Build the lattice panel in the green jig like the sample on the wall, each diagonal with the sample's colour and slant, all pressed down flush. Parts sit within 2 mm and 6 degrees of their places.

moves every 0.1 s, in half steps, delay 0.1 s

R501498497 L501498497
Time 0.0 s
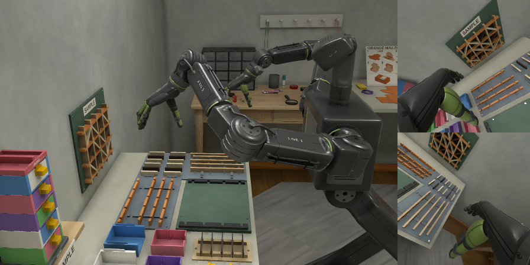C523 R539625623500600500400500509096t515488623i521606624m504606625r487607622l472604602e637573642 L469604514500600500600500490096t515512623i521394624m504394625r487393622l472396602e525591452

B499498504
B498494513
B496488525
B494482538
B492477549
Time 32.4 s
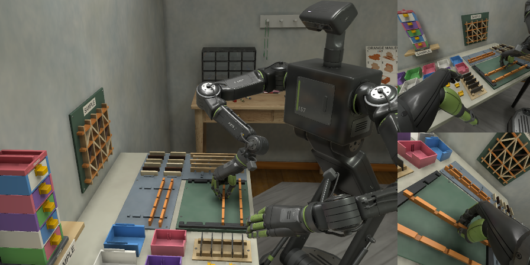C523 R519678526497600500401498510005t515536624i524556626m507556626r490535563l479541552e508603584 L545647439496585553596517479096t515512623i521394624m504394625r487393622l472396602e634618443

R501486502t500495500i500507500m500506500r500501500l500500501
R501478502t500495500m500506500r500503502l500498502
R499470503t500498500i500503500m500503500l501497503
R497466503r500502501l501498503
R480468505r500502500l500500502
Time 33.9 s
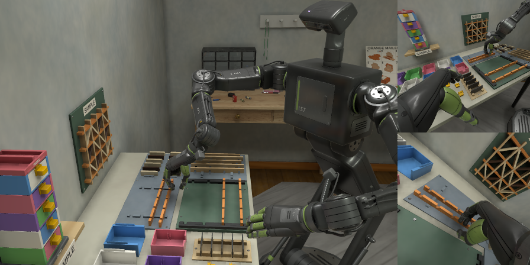C523 R475669530497600501401497509016t515532624i524562626m507563626r490540566l478539560e504594600 L545647439496585553596517479096t515512623i521394624m504394625r487393622l472396602e634617442

R431512508
R451514507
R472512504e502506487
R488506502
hold
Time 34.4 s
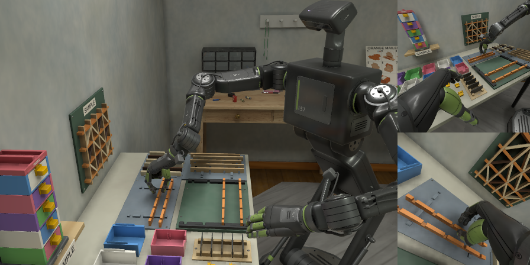C523 R461673531496600500400496509016t515532624i524562626m507563626r490540566l478539560e504597600 L545647440496585553596517479096t515512623i521394624m504394625r487393622l472396602e634617442

hold
R501498504
hold
hold
R501506502501500502500
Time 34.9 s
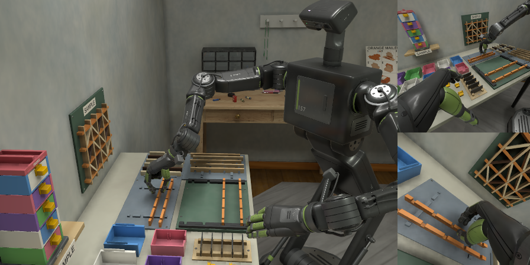C523 R461673531496600500400496509016t515532624i524562626m507563626r490540566l478539560e504597600 L545647440496585553596517479096t515512623i521394624m504394625r487393622l472396602e634617443

R501516504
R503520503
R501518502
R501512502
R501508504
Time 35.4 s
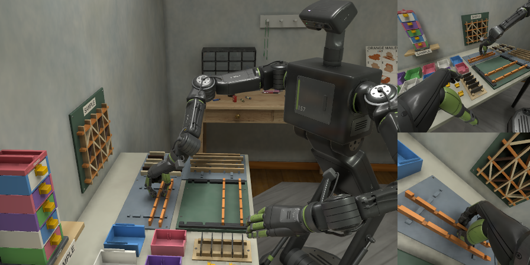C523 R461678531495600501400495509016t515532624i524562626m507563626r490540566l478539560e504599598 L545647439496585553596517479096t515512623i521394624m504394625r487393622l472396602e634617443

hold
hold
hold
Rt500504501i500494500m499494500
hold
Rt500505500i500493500m500494500
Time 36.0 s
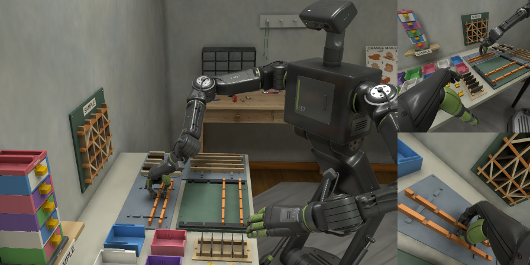C523 R461679531495600501401495509011t515533625i524559626m506560626r490540566l478539560e504600598 L545647440496585553596517479096t515512623i521394624m504394625r487393622l472396602e634617443

Rt500506500i499493500m500494500
Rt500503499i499498499m500497499
R501498502t501509496i498495497m500496497r500500499l500500499
Rt502518493i498491496m499493496r500500497l501500497
Rt503524490i498488495m499490494
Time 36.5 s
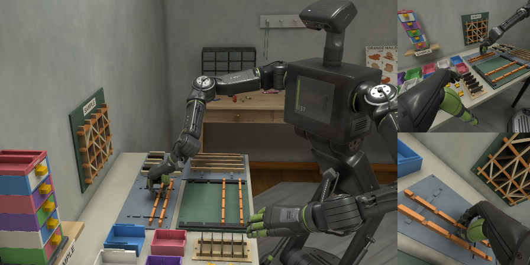C523 R461679531495600501401495509004t515536624i523555626m507556625r490540565l478539559e504600598 L545647439496585553596517479096t515512623i521394624m504394625r487393622l472396602e634617443

Rr500500497l501501497
Rt502522491r500500497
Rr500500497l500500498
Rm499490495r500500497l500500498
hold
Rr500497501l500501498
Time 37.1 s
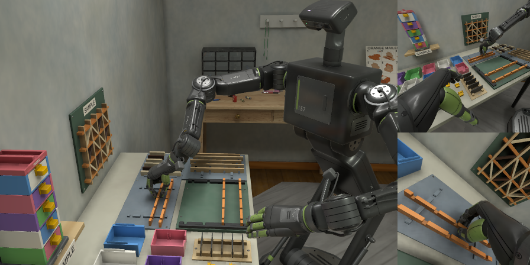C523 R461679531495600501401495509003t515538624i525555626m506555625r491540559l479540554e504600598 L545647440496585553596517479096t515512623i521394624m504394625r487393622l472396602e634617443

hold
hold
Rr500498502
hold
Rr500498502
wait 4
R501490504
R501480504
R501468502
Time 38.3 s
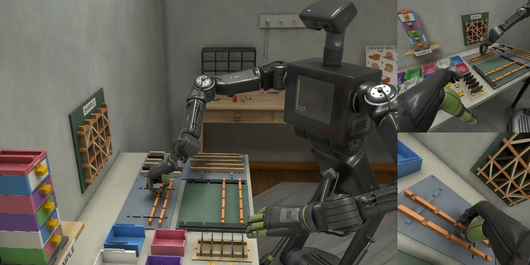C523 R461677531495600501401495509003t515538624i525555626m506555625r491535563l479541553e504600599 L545647439496585553596517479096t515512623i521394624m504394625r487393622l472396602e634617443

R504460501
R519460500
R540468499e498476501
R564480496502500499500
R581490495
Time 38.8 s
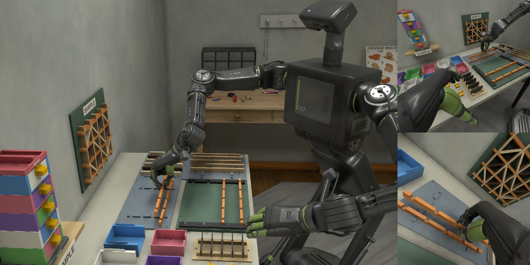C523 R467669531495600501401495509003t515537624i524555625m506555625r491535563l479541553e504595601 L545647440496585553596517479096t515512623i521394624m504394625r487393622l472396602e634617443

R589496494502498499500
R591500493
R589500494504500499500e504500471
R587498494504500499500e506500468
R579500495e506506470
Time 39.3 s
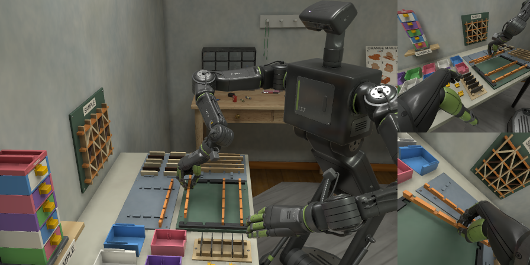C523 R491668529495600503400495508003t515537624i524555625m506555625r491535563l479541553e504594597 L545647439496585553596517479096t515512623i521394624m504394625r487393622l472396602e634617442

R564506496502500499500e508510468
R546512498
R528512501
R513506502500498500500
hold
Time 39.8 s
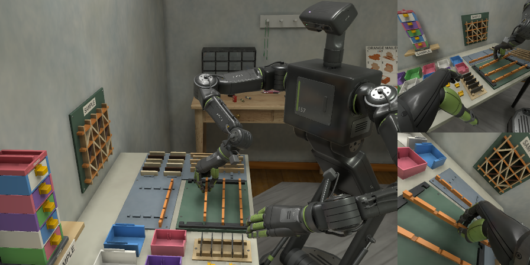C523 R504671527495600504400495507003t515537624i524555625m506555625r491535563l479541553e505596591 L545647439496585553596517479096t515512623i521394624m504394625r487393622l472396602e634617442

hold
hold
R501500502499502498500
R499504503498504494500
R498508505497506492500
R498510505497506492500
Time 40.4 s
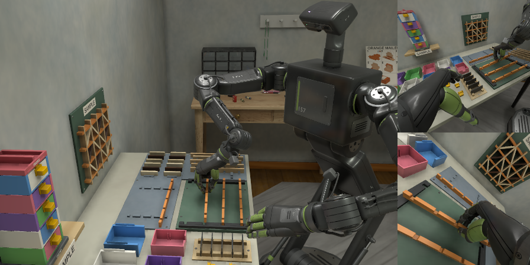C523 R504672527498600504400497509003t515537624i524555625m506555625r491535563l479541553e505597591 L545647439496585553596517479096t515512623i521394624m504394625r487393622l472396602e634617442

R499510503496504495500
R501508502
R501508502
R500506500
R500506500498500501500
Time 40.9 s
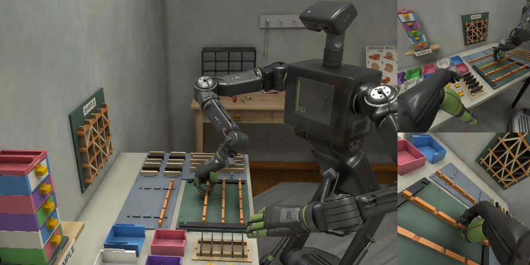C523 R504675527501600502401501511003t515537624i524555625m506555625r491535563l479541553e505599592 L545647439496585553596517479096t515512623i521394624m504394625r487393622l472396602e634617442

R501506502496500499500
R501506504496500499500
R501508504496500501500
R501508504
hold
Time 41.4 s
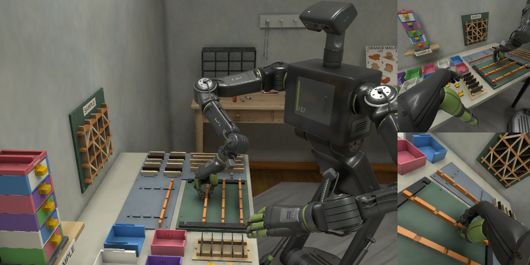C523 R504677527500600499401500511003t515537624i524555625m506555625r491535563l479541553e505601592 L545647440496585553596517479096t515512623i521394624m504394625r487393622l472396602e634617442

hold
R501498502t501513496i498494498m500494498
Rt500501500i500499500m500499500
R501496502t500498500i500502500m500502500
R501494502t500496500i500504500m500504500
R501486502t500495500i500508500m500505500r500501501l500499501
R501478502i500506500m500504500r500502500l500500503
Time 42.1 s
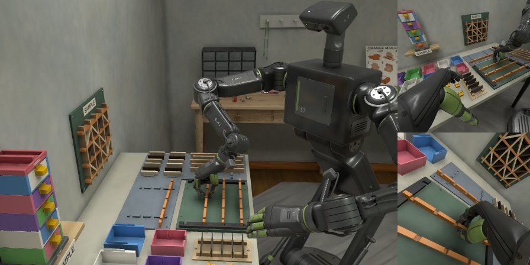C523 R504677527500600499401500511008t515535624i524557626m506558625r491535563l479541553e505601592 L545647439496585553596517479096t515512623i521394624m504394625r487393622l472396602e634617442

R501470502t500498500i500503500r500502500l500499503e498480501
R497466503i499500500r500502500l500500503e496476508
R480468505e496478512
R460476506r499503502l500499503
R434486506501498502500l500499503
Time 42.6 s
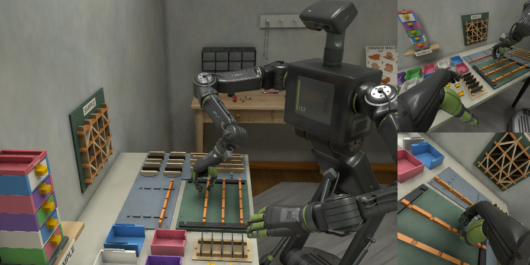C523 R501669527500600499401500511016t515531624i524562626m506562625r491538564l479540557e505596594 L545647439496585553596517479096t515512623i521394624m504394625r487393622l472396602e634617442

R417494506499498504500r500501501l500500502
R410502509500498506500r500501501l500500501
R412508508e499498509
R422510507501498504500
R434512506
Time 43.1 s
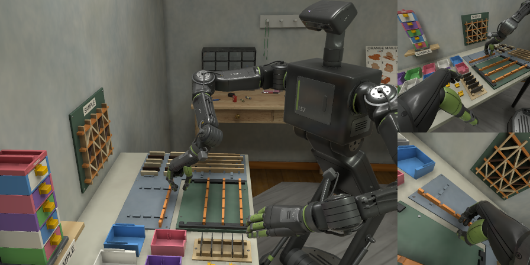C523 R478670529497600500400497509016t515531624i523562626m506562625r490540566l478539560e504595599 L545647439496585553596517479096t515512623i521394624m504394625r487393622l472396602e634617442

R455516505499500504500
R472512504
R488506502m501500500
hold
hold
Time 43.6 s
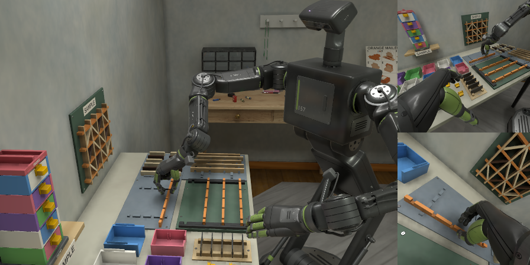C523 R469673529495600500401495509016t515531624i523562626m506562625r490540566l478539560e504597599 L545647440496585553596517479096t515512623i521394624m504394625r487393622l472396602e634617443

R503508503
R501518504500498500500
R501522502
R501518502
R503512501
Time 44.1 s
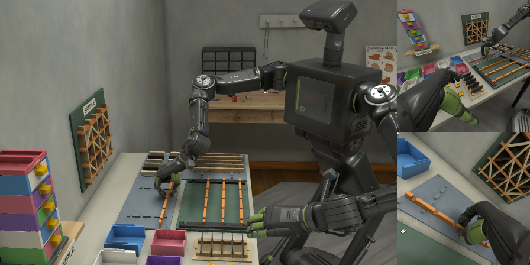C523 R469677529495600500400495508016t515531624i523562626m507562625r490540566l478539560e504599598 L545647439496585553596517479096t515512623i521394624m504394625r487393622l472396602e634617443

R501506504
R501502504
hold
R501498502
hold
Rt500505500i500494500m500495500
hold
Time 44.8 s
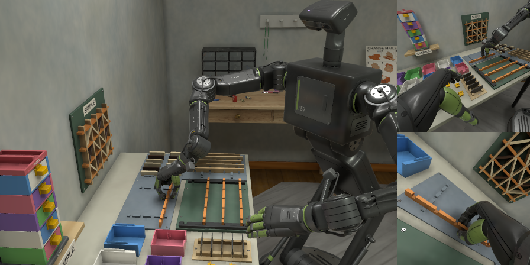C523 R469679529495600500400495508016t515531624i523562626m507561625r490540566l478539560e504600598 L545647439496585553596517479096t515512623i521394624m504394625r487393622l472396602e634617443

Rt500505500i500493500m500495500
Rt500505500i500493500m500495500
Rt501500500i500496500m500494500
Rt501505498i499496498m499498498
Rt502515494i498493496m499495496r500500498l501500498
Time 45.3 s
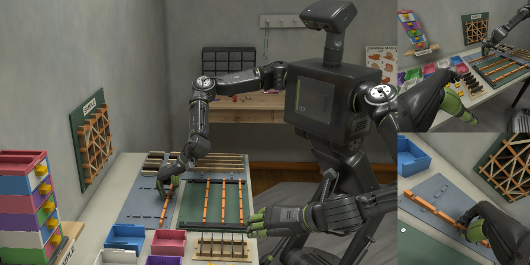C523 R469678529495600500400495508005t515534625i524555627m507555626r490540566l478539560e504600598 L545647440496585553596517479096t515512623i521394624m504394625r487393622l472396602e634617443

Rt502524491i498490495m499492495r500500497
Rt503524490i497488495m499491495r500500497l501500497
Rt503522491m499490495r500500497
Rr500500497l501500498
Rr500500497l500500498
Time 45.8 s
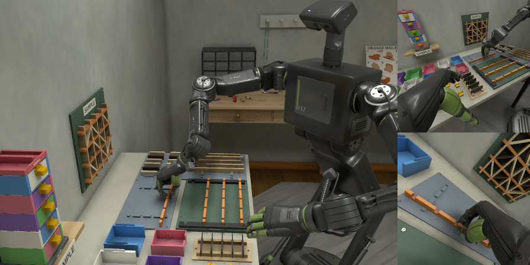C523 R469679529495600500400495508003t515537624i523555626m506555625r490540562l479539556e504600598 L545647439496585553596517479096t515512623i521394624m504394625r487393622l472396602e634617443

hold
Rr500497500l500500498
Ri498487495
hold
Rr500498502
hold
Rr500498502
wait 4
R501488502
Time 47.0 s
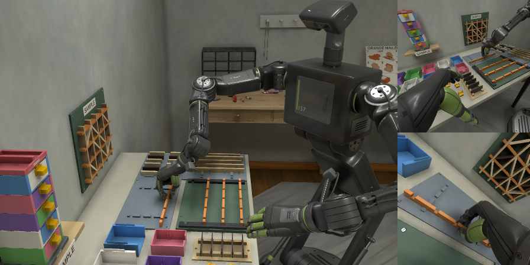C523 R469679529495600500400495508003t515537624i524555626m506555625r491534563l479539553e504600598 L545647439496585553596517479096t515512623i521394624m504394625r487393622l472396602e634617443

R501478502
R501468502
R505462502e497474499
R527462503502502499500e498474501
R554468502e499484498
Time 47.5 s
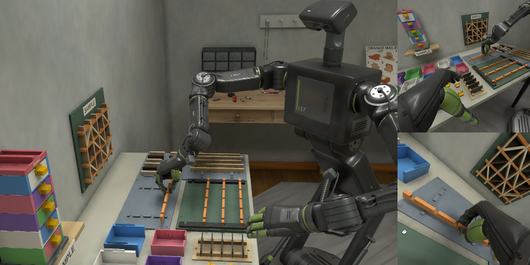C523 R470671529495600500401495509003t515537624i524554626m506555625r491534563l479539553e504597599 L545647440496585553596517479096t515512623i521394624m504394625r487393622l472396602e634617443

R574484499504502501500e502492487
R580498499504504501500
R566510500
R540510500
R518508502502500499500
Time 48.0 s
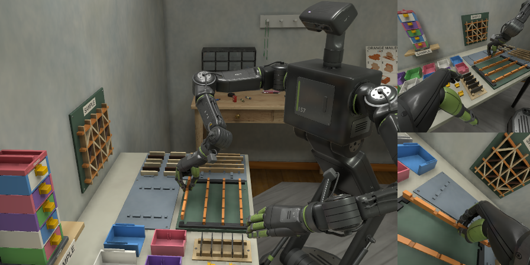C523 R488670529495600503401495511003t515537624i524554626m506555625r491534563l479539553e504595596 L545647439496585553596517479096t515512623i521394624m504394625r487393622l472396602e634618442

hold
hold
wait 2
R501502504497500499500
R501508504497500497500
R499510504
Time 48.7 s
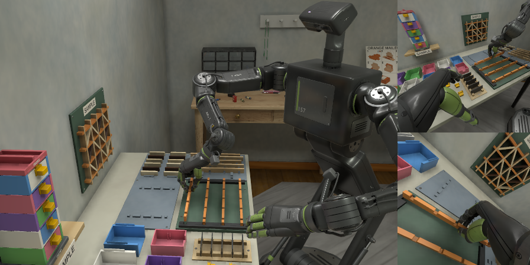C523 R489671529495600504401495511003t515537624i524554626m506555625r491534563l479539553e504596595 L545647439496585553596517479096t515512623i521394624m504394625r487393622l472396602e634617442

R499510503497500499500
R501510502
R501508502
R501506502
R500506500
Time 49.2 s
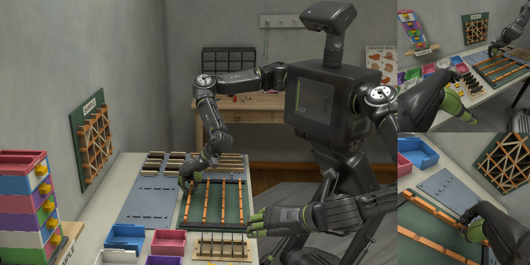C523 R489674529497600502401497511003t515537624i524554626m506555625r491534563l479539553e504598596 L545647439496585553596517479096t515512623i521394624m504394625r487393622l472396602e634617442

R500506500497500499500
R501508502496500499500
R501508504494500500500
R501508504
hold
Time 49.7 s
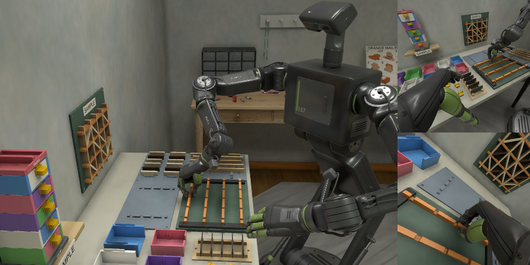C523 R489677528497600499401497511003t515537624i524554626m506555625r491534563l479539553e504600597 L545647439496585553596517479096t515512623i521394624m504394625r487393622l472396602e634617442

hold
Rt503520492i497489495m499491495
R501498504t501509497i499495498m500496498
R501496504t500499500i500501500m500501500
R501494504t500497500i500502500m500502500
R501486502t500496500i500504500m500504500e499486498
R501478502t500495500i500508500m500505500r500502500l500500502
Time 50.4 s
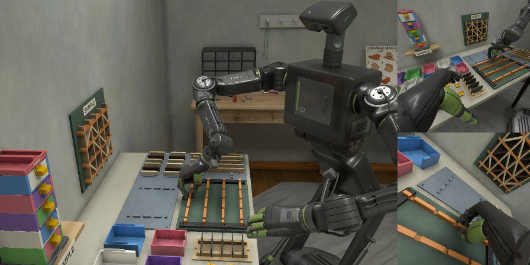C523 R489677529497600499401497511007t515535624i524556626m506557625r491534563l479539553e504600597 L545647439496585553596517479096t515512623i521394624m504394625r487393622l472396602e634618442

R501470502t500497500i499506500r500503501l500500503
R501466504500498500500i499503499l500500503
R506466511500492500500l500500504
R509474520500484500500i500499500r500502500l500500502
R513486531500474500500r500502500l500500502
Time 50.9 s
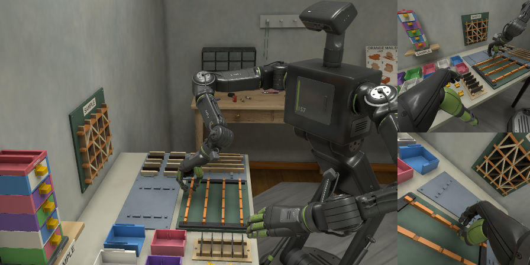C523 R490670529497600499400497508016t515531624i524563625m506562625r491537564l479539557e504595599 L545647439496585553596517479096t515512623i521394624m504394625r487393622l472396602e634617442

R519496540498468501500
R522500545498464501500r500501501
R522498545500464500500e499488564
R522498543500464500500e505484562
R521498541500464500500r499501501
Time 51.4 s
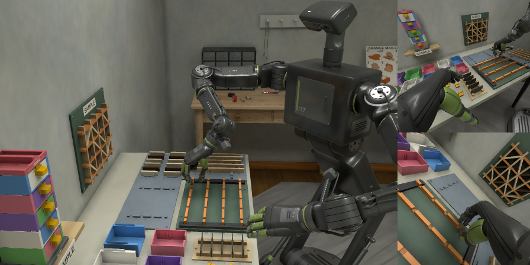C523 R495668539497600498402496479016t515531624i524562625m506562625r491539565l479539559e503592615 L545647440496585553596517479096t515512623i521394624m504394625r487393622l472396602e634617442

R522500543500464500500
R522498543500464500500
R522498545500464500500
R524498543500464500500
R524500543500464500500
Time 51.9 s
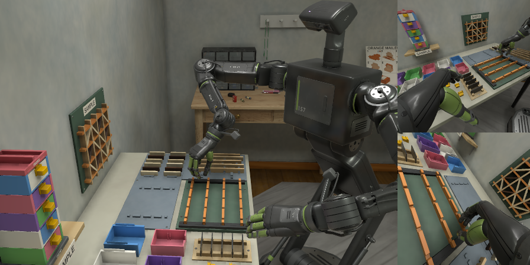C523 R500668550497600497415496447016t515531624i524562625m506562625r490540566l479539559e507590635 L545647440496585553596517479096t515512623i521394624m504394625r487393622l472396602e634617442

R521498541500464500500e533508573
R522498543500464500500
R524498543500462500500
R522498543500462500500e541504566
R522500543500464500500e546510562
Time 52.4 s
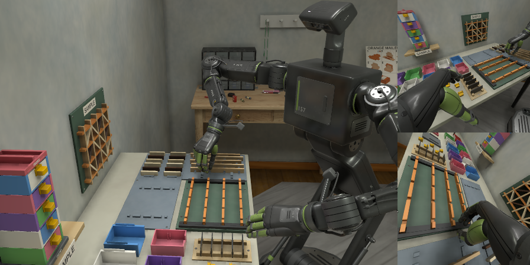C523 R506668562497600496439495421016t515531624i524562625m506562625r490540566l479539559e516591654 L545647440496585553596517479096t515512623i521394624m504394625r487393622l472396602e634617442

R524500543500464500500e545510556
R523500541500464500500e545508548
R521504541500462500500e543506542
R521508541500464500500
R519512536500468500500
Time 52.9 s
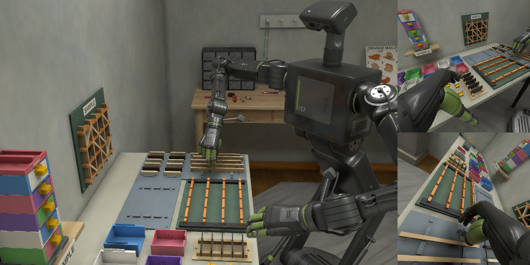C523 R512669573499600495469495405016t515531624i524562625m506562625r490540566l479539559e529594668 L545647440496585553596517479096t515512623i521394624m504394625r487393622l472396602e634617443

R517512530499472503500
R512514521501480502500
R509514514500488500500
R505508507500494500500
hold
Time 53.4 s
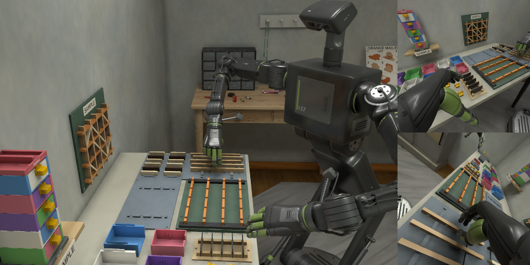C523 R516673580499600495490495401016t515531624i524562625m506562625r490540566l479539559e534594673 L545647440496585553596517479096t515512623i521394624m504394625r487393622l472396602e634617443

hold
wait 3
R504498499
hold
hold
hold
